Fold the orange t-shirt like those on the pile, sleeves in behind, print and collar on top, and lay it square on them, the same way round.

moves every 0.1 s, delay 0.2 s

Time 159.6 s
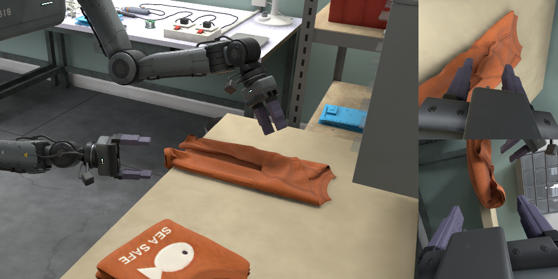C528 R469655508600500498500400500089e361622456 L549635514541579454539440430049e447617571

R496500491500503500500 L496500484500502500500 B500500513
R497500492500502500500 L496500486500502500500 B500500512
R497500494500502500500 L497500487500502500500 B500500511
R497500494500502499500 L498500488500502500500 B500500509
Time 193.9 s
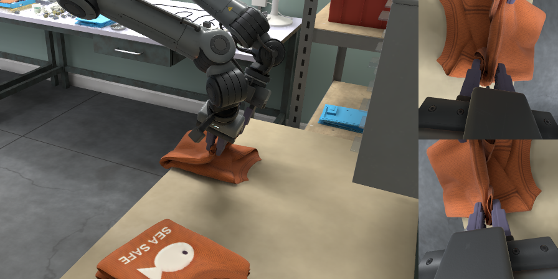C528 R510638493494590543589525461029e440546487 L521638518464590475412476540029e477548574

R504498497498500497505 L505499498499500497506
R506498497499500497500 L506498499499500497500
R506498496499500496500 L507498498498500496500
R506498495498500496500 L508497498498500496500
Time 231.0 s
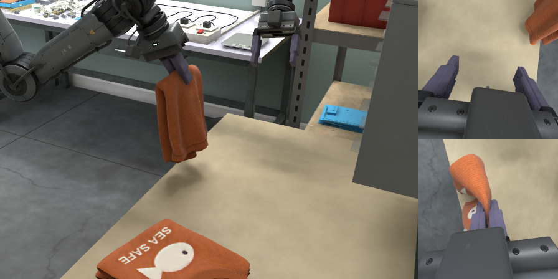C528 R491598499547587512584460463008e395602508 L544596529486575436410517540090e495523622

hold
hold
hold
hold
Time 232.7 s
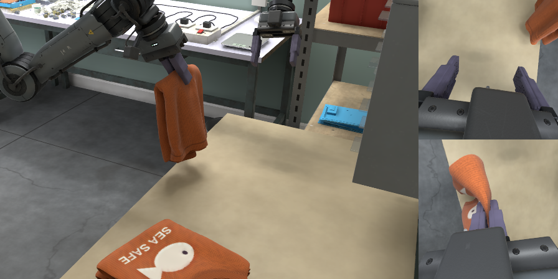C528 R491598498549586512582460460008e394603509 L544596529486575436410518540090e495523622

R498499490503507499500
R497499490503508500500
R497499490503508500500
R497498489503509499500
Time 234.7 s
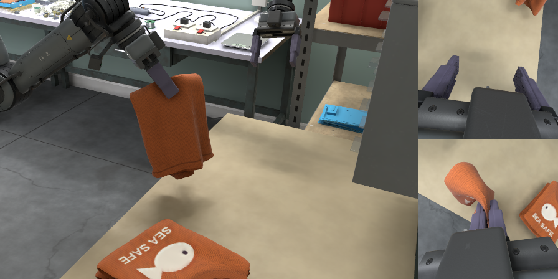C528 R486594471559580492523474406008e388604497 L544596529486575436410517540090e495523622

R500496485505514499500e500497484
R501497485505514498500e500496484
R502496485504515498500
R502495484504515498500
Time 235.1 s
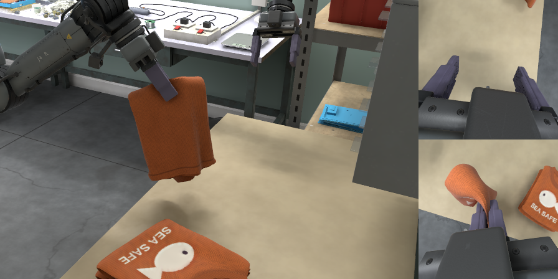C528 R486593464559580486502481402008e389603490 L544596529486575436410517540090e495523622

R502496484505515498500
R502496485505515497500
R502496484505515497500
R502496483505515498500
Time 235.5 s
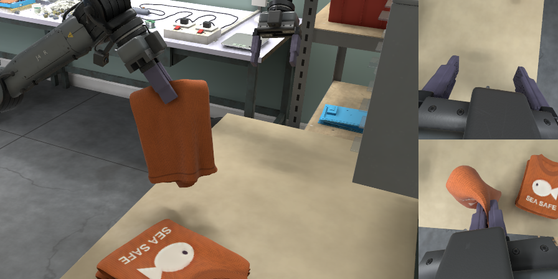C528 R487591457557579478479489403008e389600481 L544596529486575436410518540090e495523622

R502496483504515498500
R503495483504515497500
R503496483505516497500
R503497483505516497500
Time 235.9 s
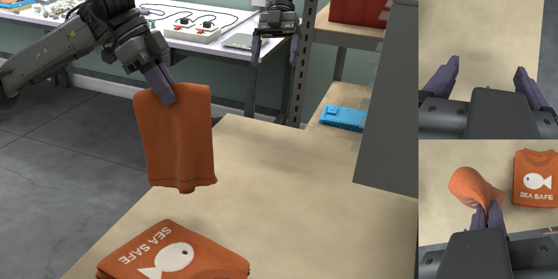C528 R488589450554579471457496410008e390597473 L544596529486575436410518540090e495523622

R502496482504515497500
R502496483504515497500
R503496482505516497500
R503497482505516497500
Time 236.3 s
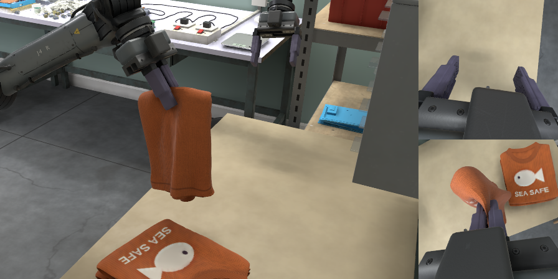C528 R489588442550578464437505423008e392592466 L544596529486575436410518540090e495523622

R503496482504516496500
R503496482504516496500
R504496481504516496500
R504496482504516496500
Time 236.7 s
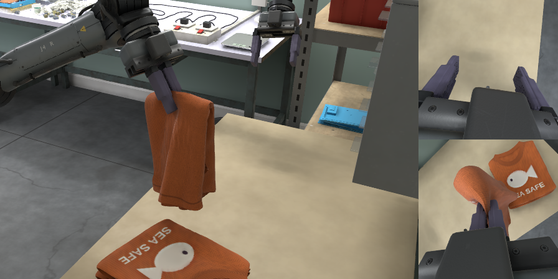C528 R490586434545579457420514441008e395587461 L544596529486575436410518540090e495523622

R504496482504515495500
R504497482504515495500
R504498482504515496500
R505497482503514496500
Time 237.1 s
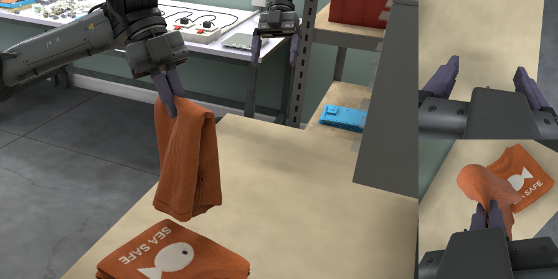C528 R492585426539579453410522463008e399582457 L544596529486575436410518540090e495523622

R505498482503513496500
R505499482504513496500
R505499482504513495500
R505499483503513495500
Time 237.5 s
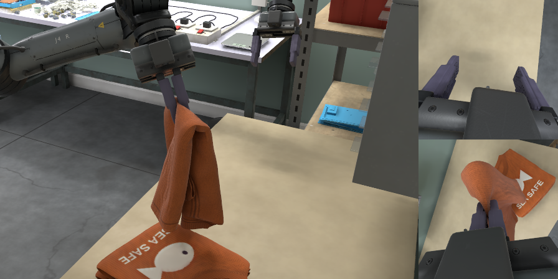C528 R494584417533579449406529485008e404578456 L544596529486575436410518540090e495523622

R506499483502512496500
R506499483502511496500
R506500483503511496500
R506500483503510496500
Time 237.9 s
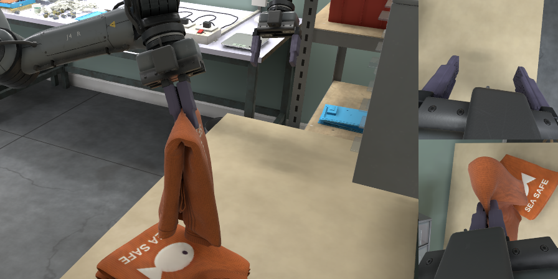C528 R497584410529580447407536504008e410574458 L544596529486575436410518540090e495523622

R506500483502510496500
R506499484502510495500
R506499485502509496500
R506500485502508496500
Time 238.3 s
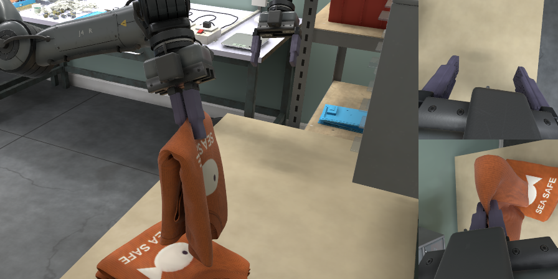C528 R499584402525580446411541520008e416571462 L544596529486575436410518540090e495523622

R506500484502508496500
R507500485502508496500
R507500486501508496500
R506500487501508496500
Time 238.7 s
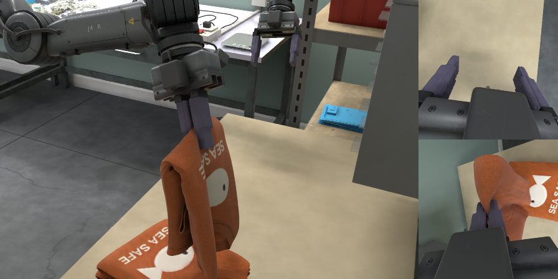C528 R502584395523581446417546533008e422566465 L544596529486575436410518540090e495523622

R506500487501507496500
R506500487501506496500
R505499487501506496500
R505499488502506496500
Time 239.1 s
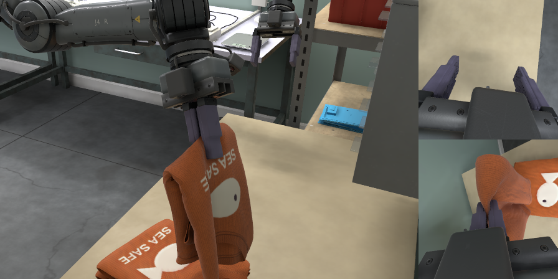C528 R505584388522581445425550544008e427559467 L544596529486575436410518540090e495523622

R505500488502505496500
R505500490501505497500
R503500495
hold
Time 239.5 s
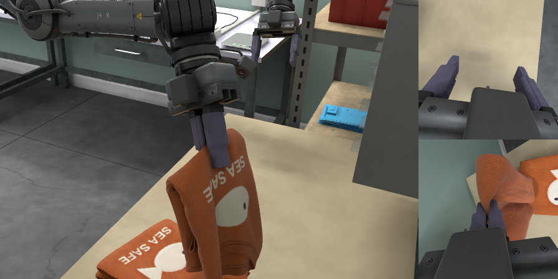C528 R507584384522581445431552550008e429553466 L544596529486575436410518540090e495523622

R500500500
hold
hold
hold
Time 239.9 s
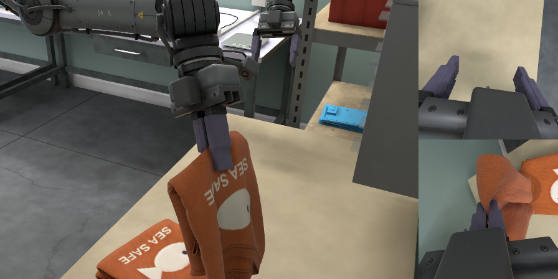C528 R508584383521581445432553551008e430551466 L544596529486575436410517540090e495523622

hold
hold
hold
hold
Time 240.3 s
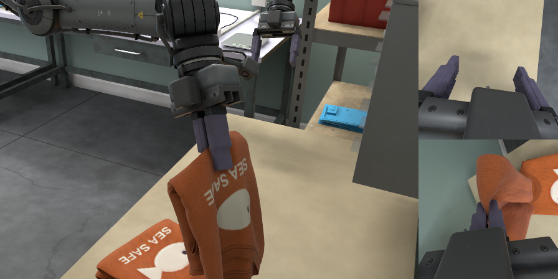C528 R508584383521581445432553551008e430551466 L544596529486575436410517540090e495523622

hold
hold
hold
hold
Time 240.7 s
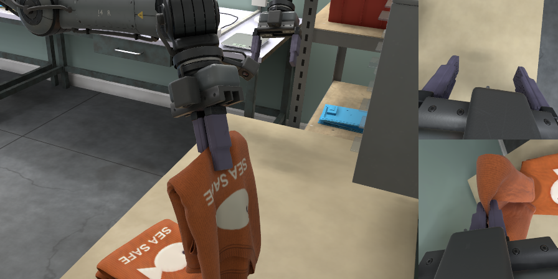C528 R508584383521581445432553551008e430551466 L544596529486575436410517540090e495523622

hold
hold
hold
hold
